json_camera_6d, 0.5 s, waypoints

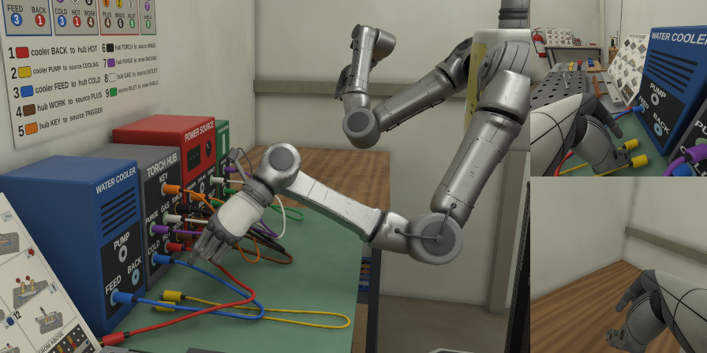R 263 -286 1831, -41 90 13, -21 -23 95, 18, tips 15 27 134, 16 75 136, 7 47 80, -11 43 71. L -128 147 976, -58 73 37, 24 -28 93, 10, tips 15 -32 134, 17 -69 135, 7 -47 80, -11 -43 72. Base. Camera 507, 0 -96 -27
{"right": {"position": [0.263, -0.286, 1.831], "rotation": [-0.888, -0.360, -0.287, -0.212, -0.233, 0.949], "gripper": 0.018, "thumb": [0.015, 0.027, 0.134], "index": [0.016, 0.075, 0.136], "middle": [0.007, 0.047, 0.080], "ring": [-0.011, 0.043, 0.071]}, "left": {"position": [-0.128, 0.147, 0.976], "rotation": [-0.778, -0.628, 0.007, 0.235, -0.281, 0.930], "gripper": 0.010, "thumb": [0.015, -0.032, 0.134], "index": [0.017, -0.069, 0.135], "middle": [0.007, -0.047, 0.080], "ring": [-0.011, -0.043, 0.072]}, "base": [0.000, 0.000, 0.000]}

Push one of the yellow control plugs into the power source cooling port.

{"right": {"position": [0.263, -0.286, 1.831], "rotation": [-0.888, -0.360, -0.287, -0.212, -0.233, 0.949], "gripper": 0.018, "thumb": [0.015, 0.027, 0.134], "index": [0.016, 0.076, 0.136], "middle": [0.007, 0.047, 0.080], "ring": [-0.011, 0.043, 0.071]}, "left": {"position": [-0.127, 0.175, 0.984], "rotation": [-0.776, -0.631, 0.005, 0.234, -0.281, 0.931], "gripper": 0.010, "thumb": [0.015, -0.032, 0.134], "index": [0.016, -0.070, 0.135], "middle": [0.006, -0.047, 0.080], "ring": [-0.011, -0.043, 0.072]}, "base": [0.000, 0.000, 0.000]}
